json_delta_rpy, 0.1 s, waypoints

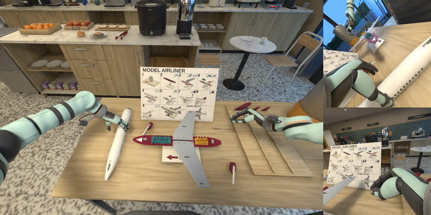R 486 -314 171, 13 76 -64, 98 -17 0, 0, tips 12 35 104, 19 42 105, 4 41 105. L 511 220 66, -1 0 -100, 4 100 0, 72, tips 13 3 105, 18 -81 105, 4 -82 105. Base. Head 0 42. Camera 105 -1 633, 70 0 -71, 0 -100 0

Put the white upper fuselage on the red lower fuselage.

{"right": {"position": {"x": 0.2, "y": 0.0, "z": -0.1}, "rotation": {"roll": 0.1, "pitch": 0.0, "yaw": 0.1}, "thumb": {"thumb_x": 0.3, "thumb_y": 1.6, "thumb_z": -0.6}, "index": {"index_x": -1.2, "index_y": -2.2, "index_z": -0.9}, "middle": {"middle_x": 0.1, "middle_y": -0.6, "middle_z": -0.3}}, "left": {"position": {"x": 1.2, "y": -0.4, "z": -31.9}, "rotation": {"roll": 0.1, "pitch": 0.0, "yaw": 0.1}, "grip": 0.89, "thumb": {"thumb_x": 0.1, "thumb_y": -0.1, "thumb_z": 0.0}, "index": {"index_x": 0.0, "index_y": -0.1, "index_z": 0.0}, "middle": {"middle_x": 0.0, "middle_y": -0.1, "middle_z": 0.0}}, "base": {"forward": 0.5, "left": -0.2, "turn_left": 0.0}, "head": {"pan": 0.5, "tilt": -0.7}}
